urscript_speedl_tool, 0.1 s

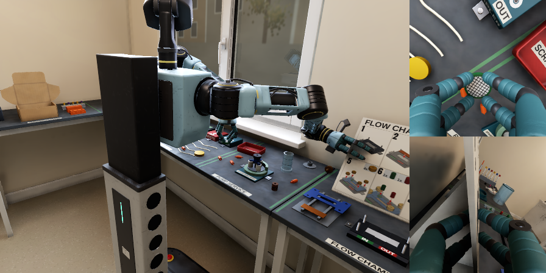R 593 354 822, 58 16 -80, -65 -49 -57, 0, tips 19 -7 131, 19 6 130, -19 6 130, -19 -7 131. L 115 420 1110, 0 100 0, 100 0 8, 10, tips 19 13 130, 19 -13 130, -19 -12 130, -19 13 130. Base. Camera 505, 1 35 94, 100 -3 0

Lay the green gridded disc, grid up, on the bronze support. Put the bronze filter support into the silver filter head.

speedl(in_tool([0.000, 0.000, 0.000, 0.00, 0.00, 0.00]), a=5) # right
rq_move(254) # right
set_thumb([0.000, -0.042, 0.011]) # right
set_index([0.000, 0.067, 0.026]) # right
set_middle([0.000, 0.063, 0.022]) # right
set_ring([0.000, -0.057, 0.016]) # right
speedl(in_tool([0.000, 0.000, 0.000, 0.00, 0.00, 0.00]), a=5) # left
rq_move(255) # left
set_thumb([0.000, 0.000, 0.000]) # left
set_index([0.000, 0.000, 0.000]) # left
set_middle([0.000, 0.000, 0.000]) # left
set_ring([0.000, 0.000, 0.000]) # left
set_base([0.000, 0.000, 0.00])
